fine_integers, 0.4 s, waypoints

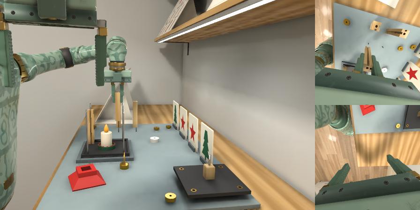R 362 -300 293, -1 1 -100, 98 18 -1, 110. L 449 344 154, 0 0 -100, 100 0 0, 19. Base. Camera 447 -678 322, 16 97 -18, 99 -16 2
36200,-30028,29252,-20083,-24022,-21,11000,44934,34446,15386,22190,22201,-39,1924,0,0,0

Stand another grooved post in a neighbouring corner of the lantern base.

36204,-30085,29239,-20080,-24020,-30,11000,40285,22459,24912,22188,22223,-51,0,0,-18,0
